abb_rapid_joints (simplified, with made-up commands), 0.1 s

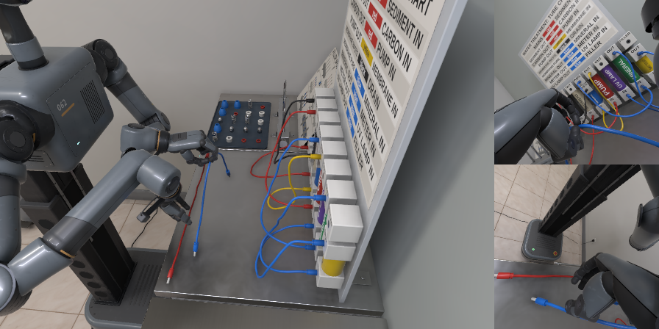R joints 17 59 -28 137 79 -88 -86, 406 -155 114, 43 2 -90, -72 61 -33, 30, tips 17 24 124, 26 70 125, 6 70 124, -15 70 121. L joints 22 11 -64 116 -48 -102 69, 472 -11 207, 55 16 -82, -80 -21 -57, 0, tips 17 -37 107, 24 -51 109, 6 -45 64, -14 -43 56. Torso joints 768. Base. Camera 663 -668 791, -10 74 -67, 99 10 -3
T_ROB_R: MoveAbsJ [16.9,59.5,-27.6,137.4,79.4,-87.6,-85.8], v10, fine, tool0;
T_ROB_R: g_MoveTo 29.6;
T_ROB_R: Set_thumb [17.0,23.9,123.6];
T_ROB_R: Set_index [25.6,70.1,124.8];
T_ROB_R: Set_middle [5.6,69.9,124.1];
T_ROB_R: Set_ring [-14.6,70.0,121.1];
T_ROB_L: MoveAbsJ [22.1,11.4,-64.4,116.4,-48.4,-101.6,69.2], v10, fine, tool0;
T_ROB_L: g_MoveTo 0.0;
T_ROB_L: Set_thumb [17.4,-37.2,107.3];
T_ROB_L: Set_index [24.3,-50.9,108.8];
T_ROB_L: Set_middle [5.6,-44.9,63.7];
T_ROB_L: Set_ring [-13.5,-42.6,56.4];
Set_torso [767.7];
Set_base [0.0,0.0,0.0];

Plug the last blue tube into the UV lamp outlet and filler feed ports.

T_ROB_R: MoveAbsJ [16.8,59.5,-27.5,137.4,79.4,-87.6,-85.8], v10, fine, tool0;
T_ROB_R: g_MoveTo 29.2;
T_ROB_R: Set_thumb [17.0,23.6,123.6];
T_ROB_R: Set_index [26.1,70.0,124.8];
T_ROB_R: Set_middle [5.6,70.5,124.9];
T_ROB_R: Set_ring [-15.0,70.3,121.4];
T_ROB_L: Set_thumb [19.4,-48.7,101.8];
T_ROB_L: Set_index [23.4,-40.3,101.2];
T_ROB_L: Set_middle [5.6,-45.0,63.7];
T_ROB_L: Set_ring [-13.3,-41.8,57.1];
Set_base [-0.2,0.0,0.0];
